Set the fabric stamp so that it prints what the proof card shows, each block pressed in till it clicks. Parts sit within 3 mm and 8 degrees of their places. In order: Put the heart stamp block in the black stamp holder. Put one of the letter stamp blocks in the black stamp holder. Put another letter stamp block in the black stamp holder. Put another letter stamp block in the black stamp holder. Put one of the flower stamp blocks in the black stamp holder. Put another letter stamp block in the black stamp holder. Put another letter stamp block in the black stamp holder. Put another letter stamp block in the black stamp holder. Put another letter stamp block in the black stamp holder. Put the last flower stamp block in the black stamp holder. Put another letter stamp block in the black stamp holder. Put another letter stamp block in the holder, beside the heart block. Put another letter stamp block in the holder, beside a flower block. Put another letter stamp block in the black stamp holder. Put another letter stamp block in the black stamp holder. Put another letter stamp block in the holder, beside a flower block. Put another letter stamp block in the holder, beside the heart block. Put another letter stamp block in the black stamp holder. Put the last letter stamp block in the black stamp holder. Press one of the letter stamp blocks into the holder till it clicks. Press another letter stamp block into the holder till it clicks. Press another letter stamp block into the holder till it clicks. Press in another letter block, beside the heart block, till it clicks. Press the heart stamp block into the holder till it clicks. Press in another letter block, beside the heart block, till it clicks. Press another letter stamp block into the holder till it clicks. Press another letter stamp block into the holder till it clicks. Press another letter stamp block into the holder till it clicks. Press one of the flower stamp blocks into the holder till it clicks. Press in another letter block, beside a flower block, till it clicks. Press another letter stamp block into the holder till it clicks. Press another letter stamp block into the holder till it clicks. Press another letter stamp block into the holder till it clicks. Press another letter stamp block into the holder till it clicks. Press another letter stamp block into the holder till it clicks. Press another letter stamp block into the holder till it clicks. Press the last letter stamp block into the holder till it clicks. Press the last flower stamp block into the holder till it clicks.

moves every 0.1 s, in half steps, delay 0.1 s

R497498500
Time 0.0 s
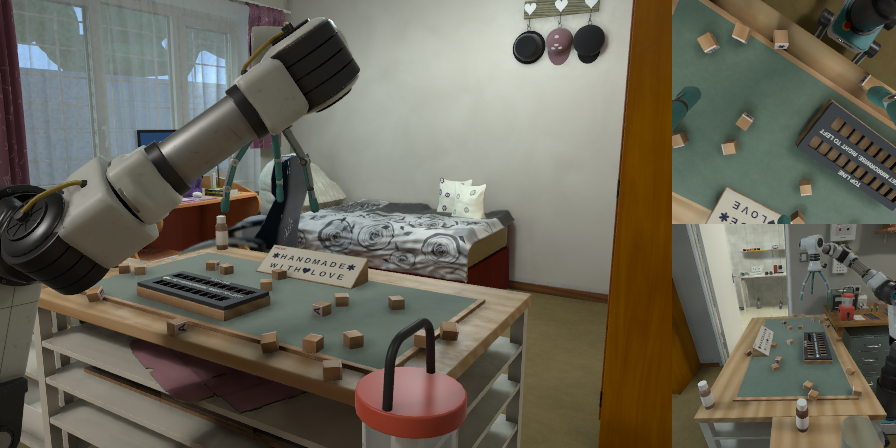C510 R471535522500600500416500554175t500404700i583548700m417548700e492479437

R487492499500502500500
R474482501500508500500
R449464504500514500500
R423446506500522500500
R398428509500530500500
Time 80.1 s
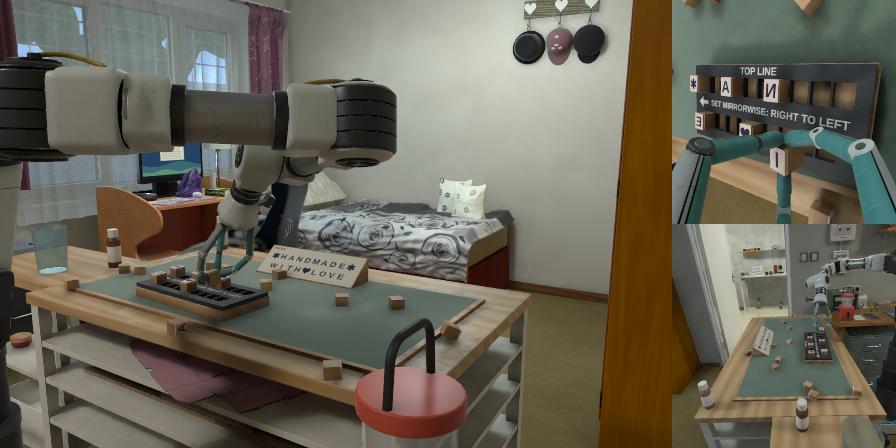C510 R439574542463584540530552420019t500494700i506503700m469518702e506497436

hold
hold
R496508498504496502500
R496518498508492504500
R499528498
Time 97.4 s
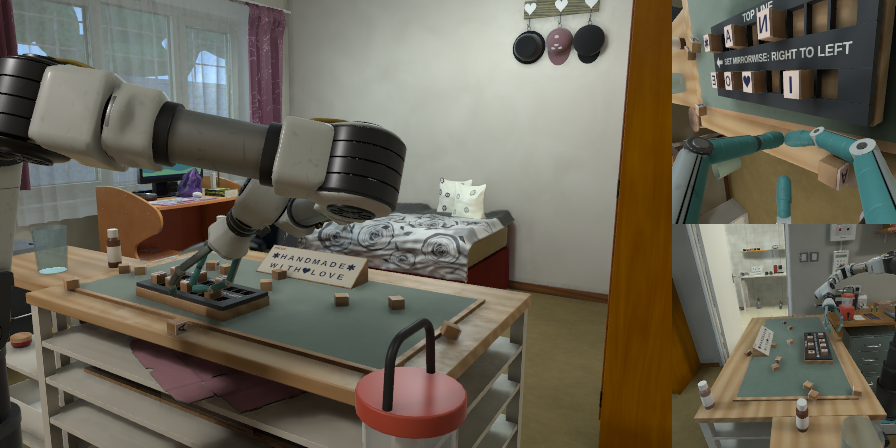C510 R430579526444569546514563423026t500493699i506504699m461522700e506511415

R509528474
R502514489
R499504496500500500500
R496500498
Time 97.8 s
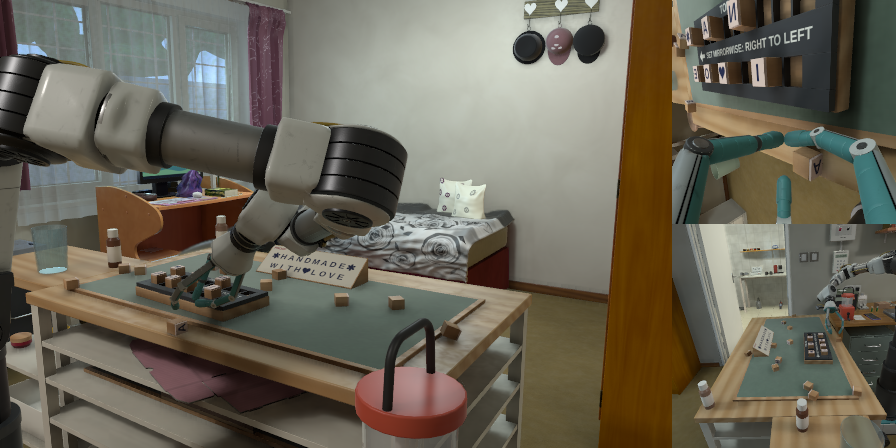C510 R432583521444569546514563423026t500493699i506504699m461522700e505512409

hold
hold
R489506491
R483514483
R480526475502502499500
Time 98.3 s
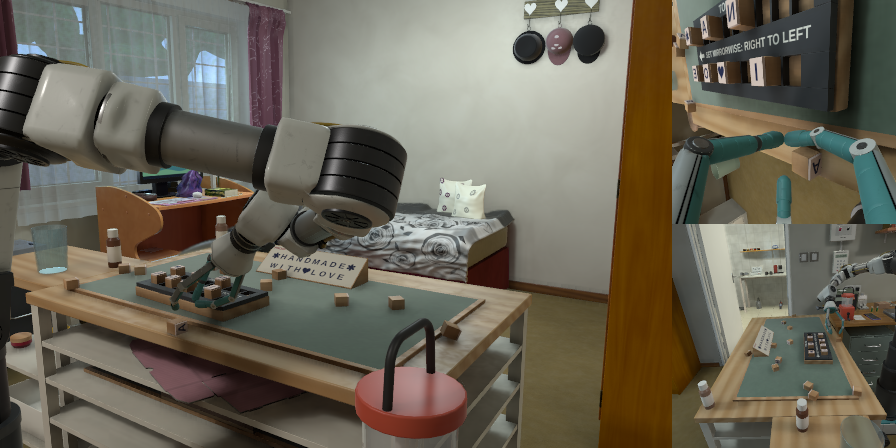C510 R432584521444568546513563423026t500493699i506504699m461522700e505512408

R480532475
R483536480
R489536488
R493532493
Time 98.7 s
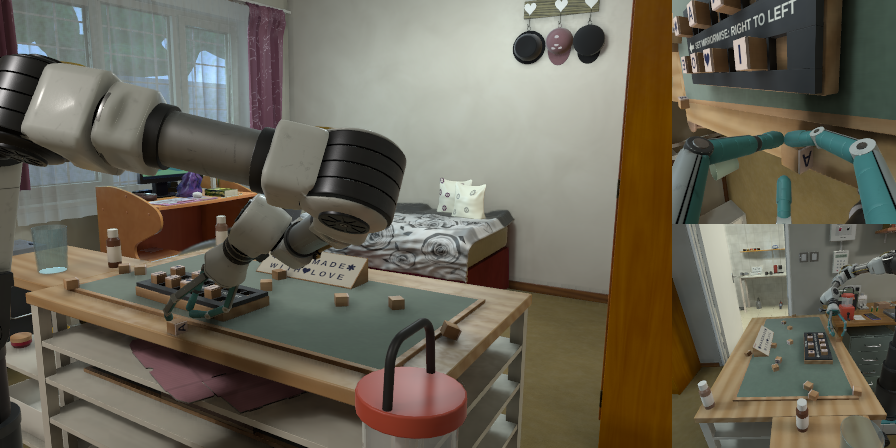C510 R429588518444568547513563424026t500493699i506504699m461522700e504513406

R492526496
R493516497
R493508497
hold
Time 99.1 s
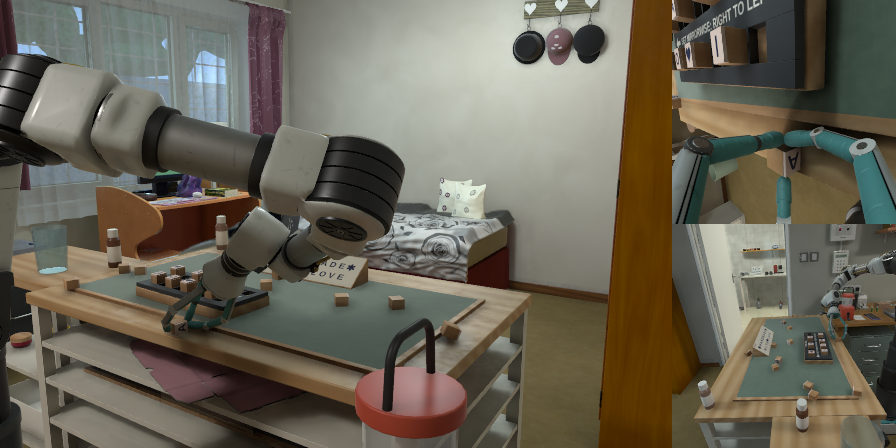C510 R428593517444568547513563424026t500493699i506504699m461522700e504515406

hold
hold
Rm505497500
Rm502499501
Rm502499501
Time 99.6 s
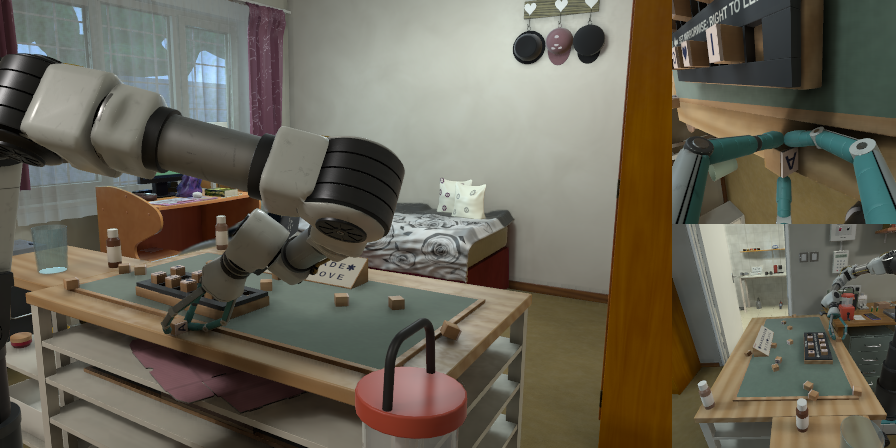C510 R428594517444568547513563424024t500493699i506504699m464521700e504515406

Rm502499501
Rm502499501
Rm502499501
Rm502499501
Rm503498500
Rm504498500
